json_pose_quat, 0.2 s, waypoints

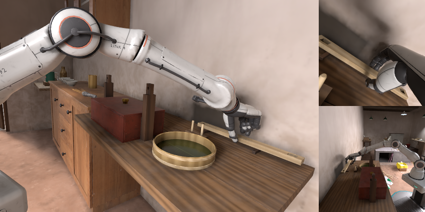R 770 -526 43, 32 -12 -94, 88 -35 34, 48, tips 21 52 177, 30 123 179, 6 120 180, -14 57 94, -30 55 85. Base. Camera -16 -585 307, 85 47 -22, 50 -86 8
{"arm": {"position": [0.770, -0.526, 0.043], "rotation": [0.141, 0.814, 0.554, 0.098], "gripper": 0.048, "thumb": [0.021, 0.052, 0.177], "index": [0.030, 0.123, 0.179], "middle": [0.006, 0.120, 0.180], "ring": [-0.014, 0.057, 0.094], "little": [-0.030, 0.055, 0.085]}, "base": [0.000, 0.000, 0.000]}

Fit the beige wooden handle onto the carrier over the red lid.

{"arm": {"gripper": 0.047, "thumb": [0.022, 0.061, 0.175], "index": [0.030, 0.132, 0.178], "middle": [0.006, 0.129, 0.179]}}
